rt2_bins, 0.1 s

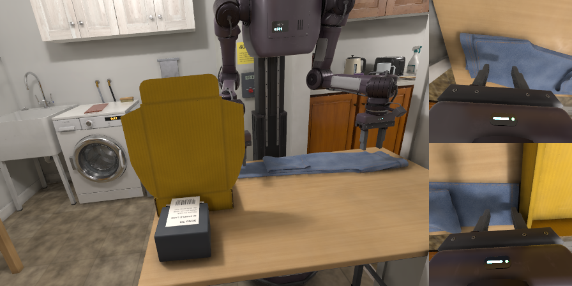R 298 -258 38, 0 0 -100, -1 -100 0, 46. L 364 227 75, 0 0 -100, -1 -100 0, 50. Base. Camera 1115 -391 436, -93 7 -35, 10 99 -8

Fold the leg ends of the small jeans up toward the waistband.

0 128 128 123 128 128 128 148 128 128 128 128 128 128 139 128 128 128
